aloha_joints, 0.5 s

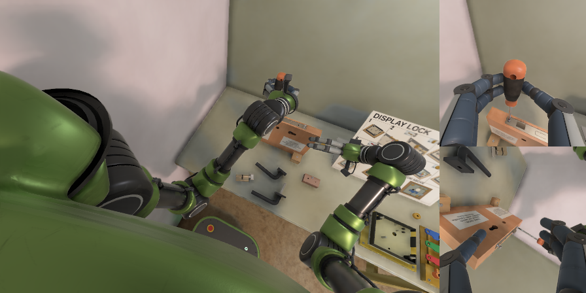R joints 12 13 110 32 -104 -104, 546 -138 233, 6 91 -41, -47 39 79, 90, tips 0 -54 145, 12 53 147, -12 53 146. L joints -25 9 128 -3 -60 103, 630 70 368, 90 31 -30, 32 -95 -1, 25, tips 0 22 144, 12 -21 146, -12 -21 146. Torso joints 637. Base. Camera 89 29 825, 43 22 -88, 46 -89 0
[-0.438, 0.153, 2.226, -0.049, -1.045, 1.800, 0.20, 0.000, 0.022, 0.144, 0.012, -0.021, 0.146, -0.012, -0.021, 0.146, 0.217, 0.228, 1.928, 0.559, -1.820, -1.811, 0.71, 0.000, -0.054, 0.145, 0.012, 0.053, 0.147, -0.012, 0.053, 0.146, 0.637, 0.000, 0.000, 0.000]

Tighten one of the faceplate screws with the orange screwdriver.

[0.061, 0.249, 2.076, 1.229, -1.548, 0.984, 0.08, 0.000, -0.008, 0.131, 0.012, 0.003, 0.136, -0.012, 0.003, 0.136, 0.216, 0.232, 1.923, 0.557, -1.820, -1.811, 0.71, 0.000, -0.055, 0.145, 0.012, 0.053, 0.147, -0.012, 0.052, 0.146, 0.637, 0.000, 0.000, 0.001]
